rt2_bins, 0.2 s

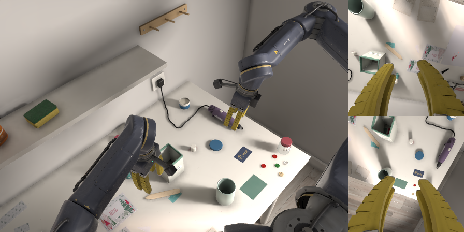R 449 -49 326, 15 7 -99, 36 -93 -1, 53. L 471 306 273, -1 0 -100, -42 91 0, 53. Camera 30 485 1068, 57 -38 -73, -61 -79 -6

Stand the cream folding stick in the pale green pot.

0 136 158 99 134 113 150 171 141 129 95 128 128 153 226
